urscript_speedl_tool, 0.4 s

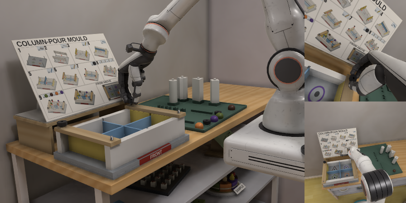R -92 294 1293, -1 100 -1, -66 0 75, 20, tips 22 44 177, 34 86 178, 9 84 177, -15 61 80, -31 59 72. Base. Camera 426, -1 23 97, 100 4 0

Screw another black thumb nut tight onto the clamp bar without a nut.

speedl(in_tool([0.000, -0.001, 0.012, 0.00, -0.03, 0.11]), a=5)
rq_move(245)
set_thumb([0.000, 0.000, 0.000])
set_index([0.000, 0.000, 0.000])
set_middle([0.000, 0.000, 0.000])
set_ring([0.000, 0.000, 0.000])
set_little([0.000, 0.000, 0.000])
set_base([0.000, 0.000, 0.000])
